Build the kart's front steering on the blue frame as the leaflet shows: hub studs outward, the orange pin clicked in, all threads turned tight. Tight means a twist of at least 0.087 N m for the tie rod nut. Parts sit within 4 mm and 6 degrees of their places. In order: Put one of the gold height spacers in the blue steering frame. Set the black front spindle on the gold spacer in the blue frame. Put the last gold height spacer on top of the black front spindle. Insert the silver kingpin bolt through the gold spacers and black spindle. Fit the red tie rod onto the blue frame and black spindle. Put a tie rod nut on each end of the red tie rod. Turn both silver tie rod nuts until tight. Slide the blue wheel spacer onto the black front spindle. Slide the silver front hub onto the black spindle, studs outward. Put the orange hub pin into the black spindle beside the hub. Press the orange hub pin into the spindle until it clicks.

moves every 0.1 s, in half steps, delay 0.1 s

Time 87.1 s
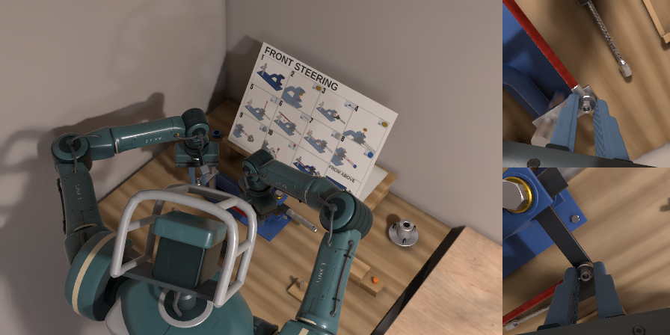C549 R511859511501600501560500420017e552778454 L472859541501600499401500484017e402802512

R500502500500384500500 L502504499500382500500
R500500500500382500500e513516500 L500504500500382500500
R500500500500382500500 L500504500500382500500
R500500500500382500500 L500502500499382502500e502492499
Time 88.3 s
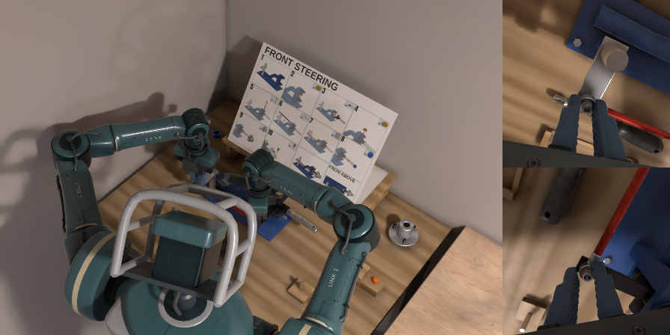C549 R511859511501600501489499599017e560791456 L472859541500600499593499464015e403799512

R500500500500384500500 L502502499500384500503
R500500500500384500500e502508501 L502502499500384500500
R500500500500382500500 L502502499498382501500
R500502500499384498500 L498502501498382501500
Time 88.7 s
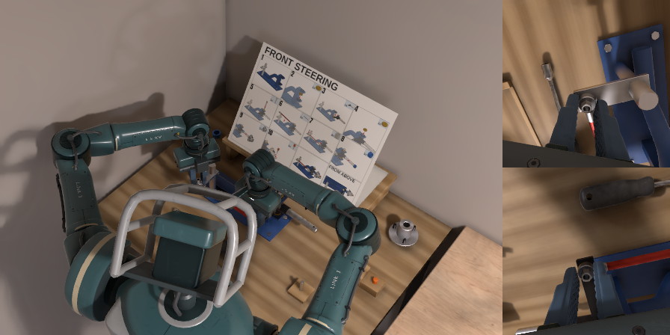C549 R511859511500600501416499555017e561794456 L473859541501600499587500549018e403797512

R500502500498392499483 L499502502501392502482e502492499
R498500501498432501500 L499502502501432502500
R498500501500474500500
R500500500 L500502500500496500500
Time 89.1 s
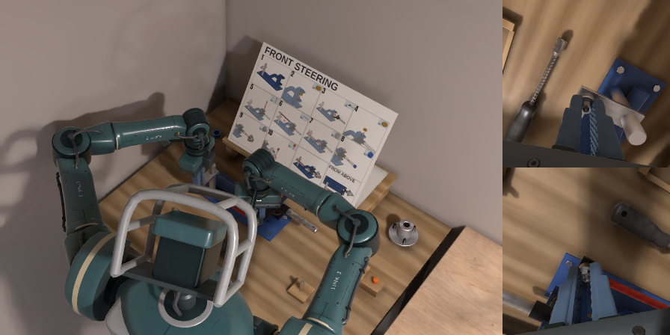C549 R511859511500600501400500495010e561796456 L472859541500600499542501591010e403796512

hold
hold
R500500500500550500500 L500502500500550500500
R500500500500598500500 L500502500499598498500
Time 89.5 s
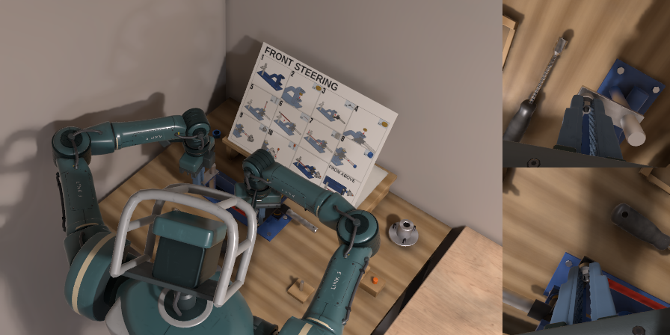C549 R511859511500600501400500499009e561796456 L472859541500600499544501590009e403796512

R500500500500616500500 L500502500499618498500
R501500502500616500500e494482500 L500502500500618500500
R501500502499616498500 L500502500500620500500
R501500502501618498500 L500502500499620498500e500500500
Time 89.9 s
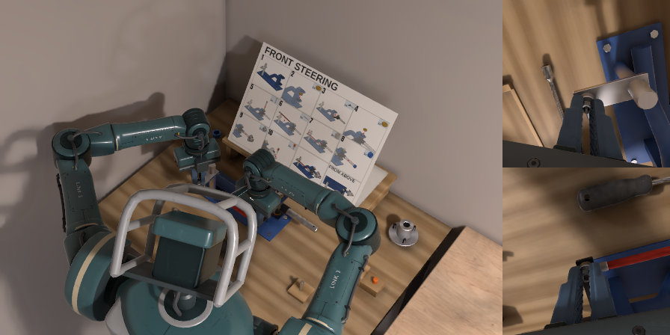C549 R511859511500600501434499575009e561794456 L472859541500600499597500526009e403798512

R500500500502618499500 L500502500499618498500
R502500499500618500500 L500502500499620498500
R502500499500618500500 L500502500500622500500
R502502499499618498500 L500502500499620498500
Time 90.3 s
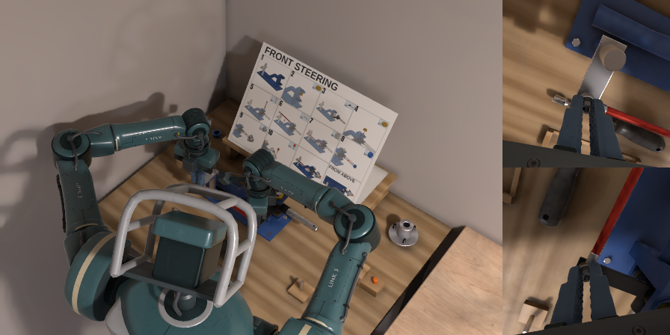C549 R511859511500600501515499599009e560791456 L472859541500600499582499442009e403798512

R500502500499618498500e487480500 L500502500499618498500
R500502500500618500500 L500504500499620498500
R500500500500616500500 L500504500500620500500
R499500498498616501500 L500504500500618500500e500500500
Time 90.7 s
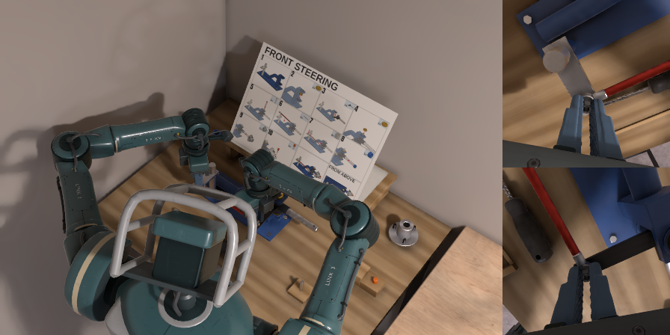C549 R511859511500600502585499552009e558787455 L472859541500600499508499400009e403800512

R499500498498616501500 L500504500498618499500
R499502498500616500500 L500504500498618499500
R500502500500616500500e482474497 L500504500500618500500
R498502499500618500500 L500504500499620498500
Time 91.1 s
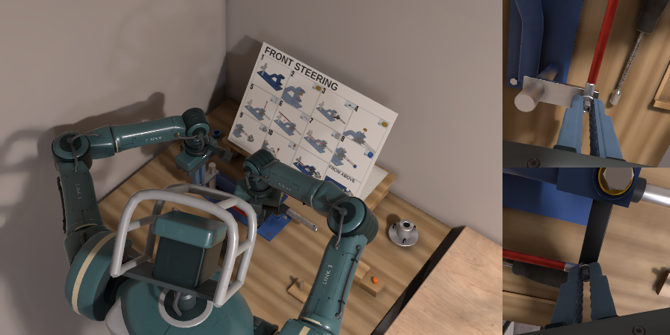C549 R511859511500600502595500468009e557783455 L472859541500600499429499430009e403800512

R498502499499616498500 L499504498498620499500
R499502498498616501500 L499504498500618500500e500500500
R499502498498618501500 L499504498500620500500
R500502500499618498500 L499504498498620501500
